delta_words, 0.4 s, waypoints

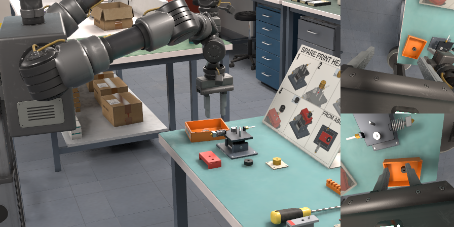R 118 614 1730, 0 100 0, -95 0 -32, 41. L 116 452 1909, 0 100 0, 21 0 -98, 110. Camera 712, -2 33 94, 100 5 0

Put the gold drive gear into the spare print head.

R right 93 up 14 near 120 tipaway 0 L right 1 near 1 tipaway 0
